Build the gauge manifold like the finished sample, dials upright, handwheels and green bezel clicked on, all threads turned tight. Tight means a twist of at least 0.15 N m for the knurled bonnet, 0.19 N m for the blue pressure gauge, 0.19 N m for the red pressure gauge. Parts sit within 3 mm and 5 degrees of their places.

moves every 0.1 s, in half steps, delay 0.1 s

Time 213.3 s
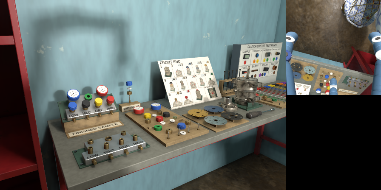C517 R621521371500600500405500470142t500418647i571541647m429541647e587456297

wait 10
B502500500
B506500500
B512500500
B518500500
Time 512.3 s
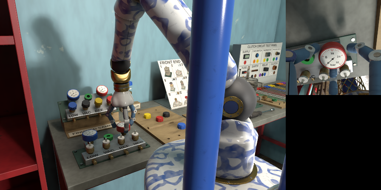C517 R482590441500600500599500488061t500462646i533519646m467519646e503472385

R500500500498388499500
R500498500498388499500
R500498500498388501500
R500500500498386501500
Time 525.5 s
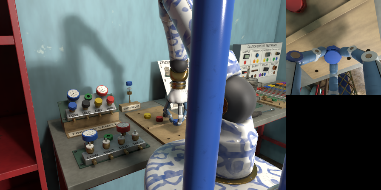C517 R537592457500600500589500454030t500476645i519511645m481511645e522470404

R409478446500480500500
R409478446498480499500
R407478444498480499500i482489491m518488490
R407480444499482502500
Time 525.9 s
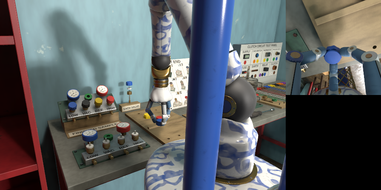C517 R517587445500600500595500468030t500476645i519511645m481511645e518465390

R407482444499482502500
R407482444498480499500
R407484444498480499500
R407486446499480502500
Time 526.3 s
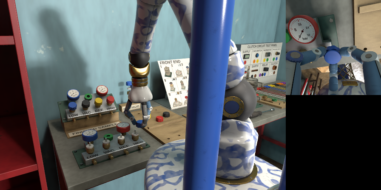C517 R497583433501600500598499482030t500476645i519511645m481511645e517463379

R407488444499480502500e480504466
R407490444499482502500e476508467
R407492444499482502500
R413496447499480502500
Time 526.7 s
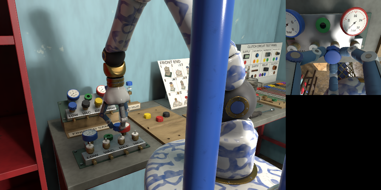C517 R476580420501600500600499497030t500476645i519511645m481511645e512464372

R418498451499480502500
R434502460499484502500
R450504470498488499500
R473502484
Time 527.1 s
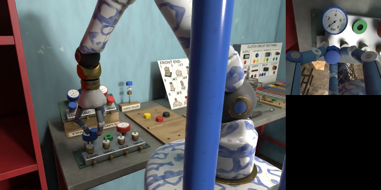C517 R459580410500600501599500511030t500476645i519511645m481511645e506467367

R491500495499498502500
hold
Ri482488490m517487490
hold
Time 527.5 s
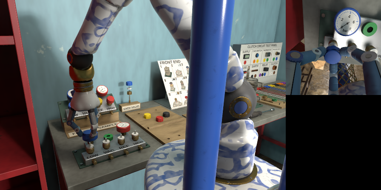C517 R456580408500600500599500514030t500476645i519511645m481511645e505468367

hold
R502500501
hold
R501500502
hold
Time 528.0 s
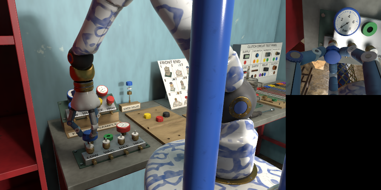C517 R456580408500600500599500514030t500475646i519511645m481511645e505468367

hold
hold
R503508497500496500500
R503516495500492500500
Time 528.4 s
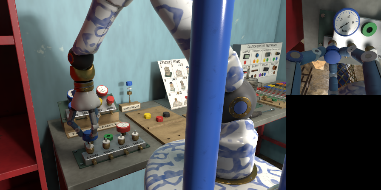C517 R456581408500600500599500514030t500475646i519511645m481511645e505468367

R503518497
R502514501
R501510502
R500510500
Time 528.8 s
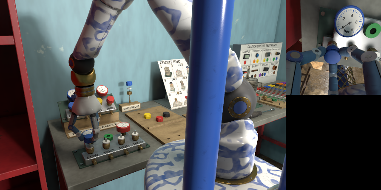C517 R456584407500600500598500517030t500475646i519511645m481511645e503469367

R501508498i483488490
R501506498
hold
R500504500
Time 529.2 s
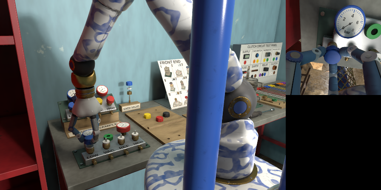C517 R456585407500600500599500517030t500475646i519511645m481510645e503470368

hold
hold
R500496500
R500490500
hold
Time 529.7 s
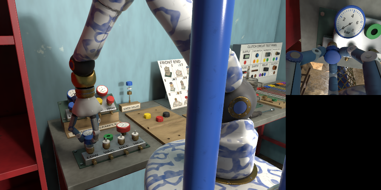C517 R456585407500600500599500517030t500475646i519511645m481510645e503469368

R501496498
R500498500
hold
hold
R500502500
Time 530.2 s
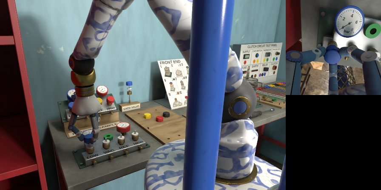C517 R456584407500600500599500517030t500475646i519511645m481510645e503469367

R500504500
R502504501i484488491
R502506501
R501506498
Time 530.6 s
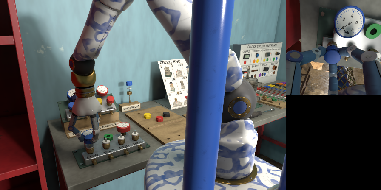C517 R456585408500600500599500517030t500475646i519510645m481510645e503469368

R501506498
hold
hold
R500496500
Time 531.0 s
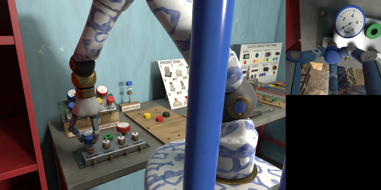C517 R456585407500600500599500517030t500475646i519510645m481510645e503469368

R500490500
hold
R500496500
R500498500t500517492m516487491
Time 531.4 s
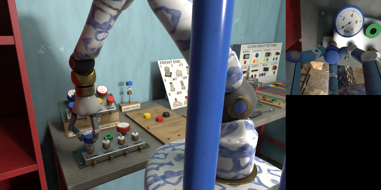C517 R456584407500600500599500517030t500475646i519510645m481510645e503469367

hold
hold
R500502500
hold
R500504500
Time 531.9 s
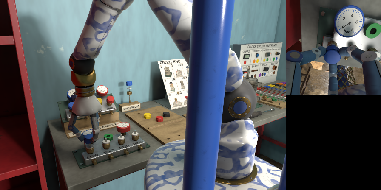C517 R456584407500600500599500517030t500475645i519510645m481510645e503469367

R500506500
R500506500
R500506500
hold
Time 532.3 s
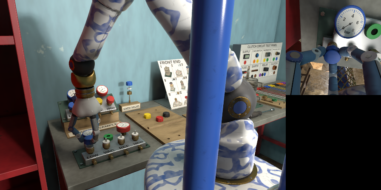C517 R456585407500600500599500517030t500475645i519510645m481510645e503470368

hold
hold
R502508501t500525487i475483483m526483483
R502516501t500528484i471481479m529481479
R499518502
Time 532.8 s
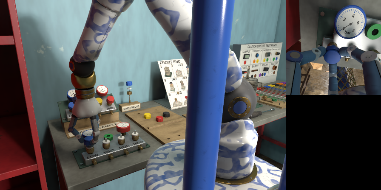C517 R456586407500600500599500517030t500475645i519510645m481510645e502470368

R499514502t500528484i471481479m529480479
R502518501i471480479
R502524501t500527485m529479478
R502526501t500526486i469482478m531482477
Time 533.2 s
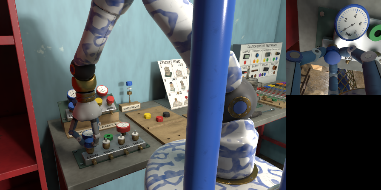C517 R456589407499600500598501517029t500476644i519511644m481511644e501471368

R501526502
hold
R499522502
R501510502
R501500502
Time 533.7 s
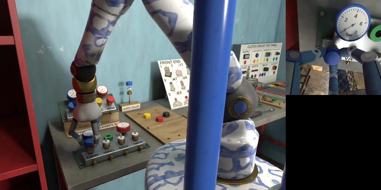C517 R456589407499600500598501517028t500476644i518511644m482511643e500471369

R501496502
R501494502
hold
R501494502
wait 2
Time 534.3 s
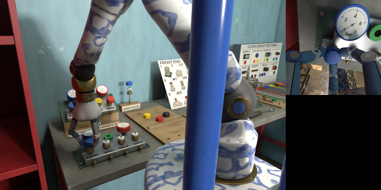C517 R456588407500600500598500517029t500476644i518511644m481511644e501471368

Rt500514494i483490491m517490491
Rt500501500i499500500m501500500
Rt500499500i501500500m499500500
Rt500499500i501501500m499501500
Rt500500499
R500498500m501500499
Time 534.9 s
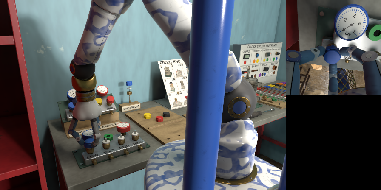C517 R456588408500600500598500517034t500473645i520512645m479512645e501471368

R500492500
R500480500m502499499
R508468508
R520458524t500500501i503502501m497501501
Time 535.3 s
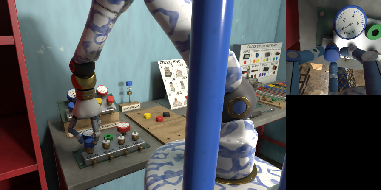C517 R456586408500600500599500517033t500473644i520512645m480512644e502470368

R539458546t500499502i504502501m495503502
R557466567t500498502i505502501
R568478578t500498501i504502501m497502501
R571488583m498501501
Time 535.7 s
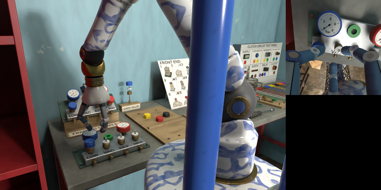C517 R464578417499600500598501517039t500472646i523514646m476514646e509466371

R571496583t500499500
R571500583
R573504582501500498500
R573508582
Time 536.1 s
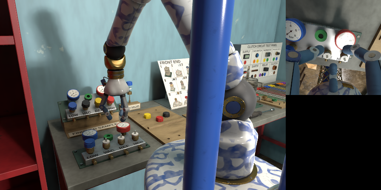C517 R479576435499600500598501517043t500471646i526515646m475515647e513465380

R571510583
R569510583e495520550
R571514583500500500500
R569516581
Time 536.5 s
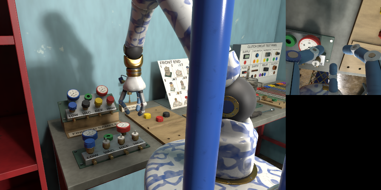C517 R495578453500600500598500517043t500470646i526515646m474515647e513468390

R571518581
R569518581
R569520581
R569522581
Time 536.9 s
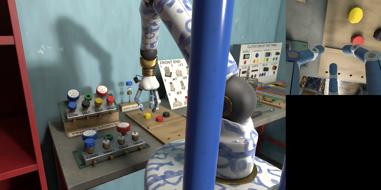C517 R510582471500600499598500517043t500470646i526515646m474515647e514474405

R568524578
R565524573
R553522564
R543518549
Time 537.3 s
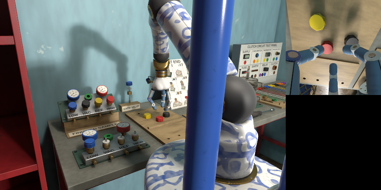C517 R525587489500600500598500517043t500470646i526515646m474515647e519483419

R529512533
hold
hold
hold
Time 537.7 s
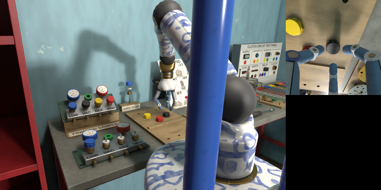C517 R531590496500600500598500517043t500470646i526515646m474515647e522489426

hold
R500522500
R499544502
R499544502
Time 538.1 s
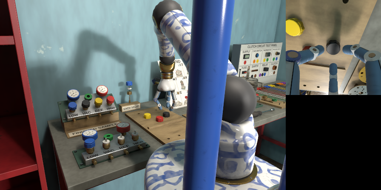C517 R531591496500600500598500517043t500470646i526515646m474515647e522489426

R500532500
R500514500500500500500
hold
hold
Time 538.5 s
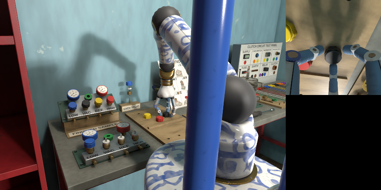C517 R531599497500600500599500517043t500470646i526515646m474515647e522493429

R501500498
Rt500502500i498499500m503499500
Rt500504500i496498500m505497500
Rt500504500
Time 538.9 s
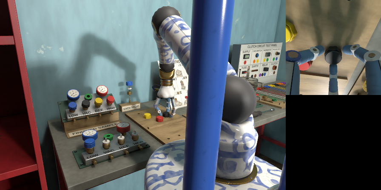C517 R531599496500600500599500517041t500472646i525514646m476514647e522493429

Rt500504500i496498500m505497500
Rt500504500i496498500m505497500
Rt500501500i499499500m502499499
Rt500507497i490494496m510494495
Rt500514494i482490491m518489490
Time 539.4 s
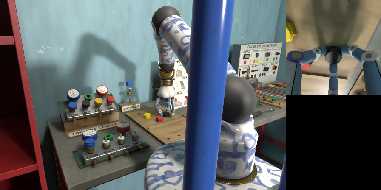C517 R531599496500600500599500517034t500475647i522513647m479512648e522493429

R500498500t500518492i477487487m523487487
R500490500m523487487
R499482498500498500500
R489472487500494500500
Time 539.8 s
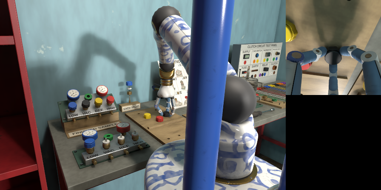C517 R531598496500600500599500517030t500477646i520511646m480511646e522492428

R477464471500486500500i479489488
R460462448500480500500
R445466429500476500500
R437472419498474499500
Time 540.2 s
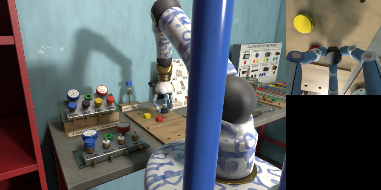C517 R526591490500600501596500527030t500477646i520511646m480511646e520485421

R434474414498474499500
R436478416498474499500
R434480416498474499500
R432482413498474499500
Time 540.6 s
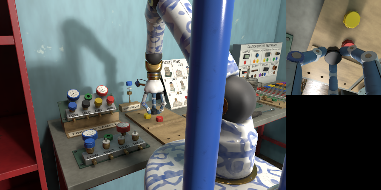C517 R512586472500600501589500545030t500477646i520511646m480511646e517474407

R432482413498474499500
R434484414498474499500
R434488414498474499500
R434490414499474502500
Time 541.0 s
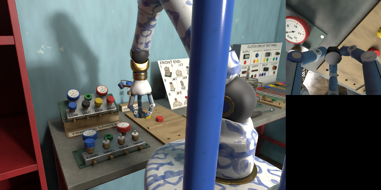C517 R498582453500600501579499562030t500477646i520511646m480511646e517467393

R432490413499474502500
R434492414498474499500
R434494416498474499500
R436498416498474499500t500517492i479490489
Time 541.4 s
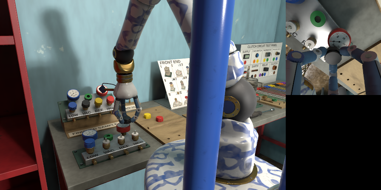C517 R483580434500600501565499576030t500477646i520511646m480511646e517464383

R442500424498476501500
R452502439499480502500
R464504455500484500500e487502480
R482502474498490499500e489502487
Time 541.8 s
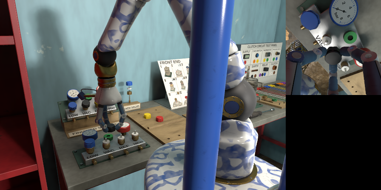C517 R471580417500600501550499586030t500477646i520512646m480511646e516463377

R494500492
hold
R500500500499500502500
R500500500
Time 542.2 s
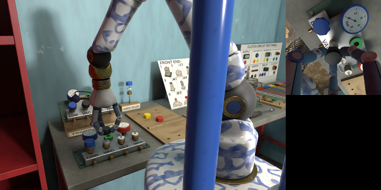C517 R468580414500600500546500589030t500477646i520512646m480511646e514464375

hold
hold
R499508502500498500500
R499516502500494500500
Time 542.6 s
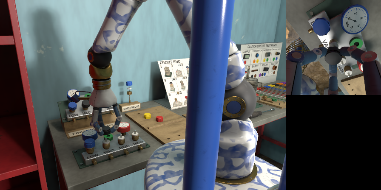C517 R468580414500600500546500589030t500477646i520512646m480511646e514463375

R499518502
R500516500
R500512500
R500508500
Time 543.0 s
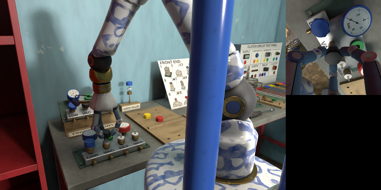C517 R468584414500600500544500590030t500477646i520512646m480511646e512465377

R500506500
R500506500
hold
hold
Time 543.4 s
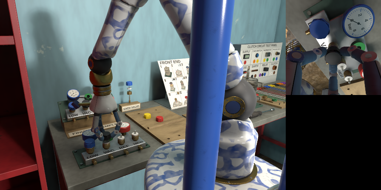C517 R468586414500600500544500590030t500477646i520512646m480511646e511465377

hold
R500508500t500524487i471484481m532482477
R500516500t500527484i467482477m535480473
R501518502t500527484m536480472
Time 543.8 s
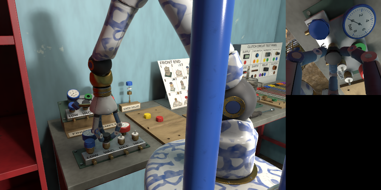C517 R468587414500600500544500590030t500477645i520511645m480511646e510466377

R501516502
R502516501i466482477m535480473
R500522500m535480474
R500524500t500526486i467481476
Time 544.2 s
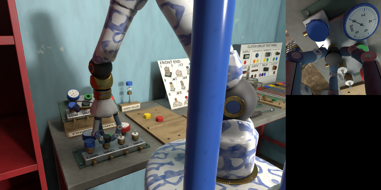C517 R468589414499600500544500590029t500478645i520511645m481511645e509467378

R501524502
hold
R500522500
R500510500
R500498500
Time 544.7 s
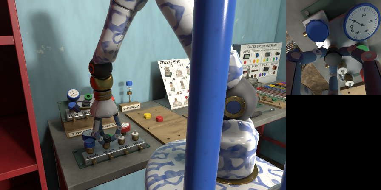C517 R468589414499600500544500590029t500477644i520510644m481511645e509467378

R500494500
R499494502
R499494502
hold
R500494500
hold
Rt500521490i474486484m528484483
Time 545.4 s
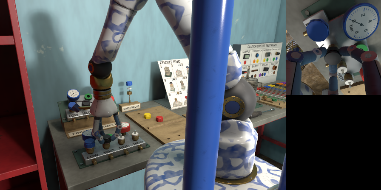C517 R468589415500600500544500590029t500477645i520510645m480511646e509467378

Rt500507497i490495496m510494496
Rt500499500i501500500m499500500
Rt500499500i501500500
Rt500499499i501500499m499501499
Rt500498499i501501499m499501499
